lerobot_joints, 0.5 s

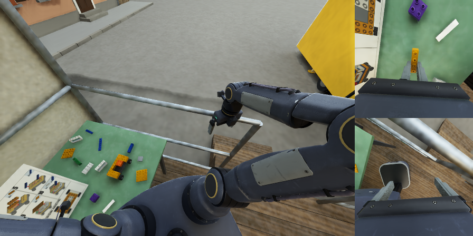R joints 20 -7 2 122 -22 61 -8, 290 -340 295, 0 0 -100, 0 -100 0, 110. L joints 46 29 -26 139 -43 -6 -42, 144 402 52, 0 0 -100, -32 -95 0, 15. Torso joints 537. Base. Camera 41 -25 804, 58 -21 -78, -34 -94 0
{"right_j1.pos": 19.6, "right_j2.pos": -7.5, "right_j3.pos": 2.0, "right_j4.pos": 121.6, "right_j5.pos": -21.5, "right_j6.pos": 61.4, "right_j7.pos": -7.9, "right_grip.pos": 100, "left_j1.pos": 45.8, "left_j2.pos": 29.1, "left_j3.pos": -25.6, "left_j4.pos": 139.1, "left_j5.pos": -42.7, "left_j6.pos": -6.2, "left_j7.pos": -41.9, "left_grip.pos": 13, "t1.pos": 537.2, "forward.pos": 0.0, "left.pos": 0.0, "turn_left.pos": 0.0}

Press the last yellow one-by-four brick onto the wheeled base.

{"right_j1.pos": 19.6, "right_j2.pos": -7.5, "right_j3.pos": 2.0, "right_j4.pos": 121.6, "right_j5.pos": -21.5, "right_j6.pos": 61.4, "right_j7.pos": -8.0, "right_grip.pos": 100, "left_j1.pos": 19.8, "left_j2.pos": 25.4, "left_j3.pos": -18.5, "left_j4.pos": 132.1, "left_j5.pos": -35.2, "left_j6.pos": 14.3, "left_j7.pos": -29.0, "left_grip.pos": 0, "t1.pos": 537.2, "forward.pos": 0.0, "left.pos": 0.1, "turn_left.pos": 0.0}
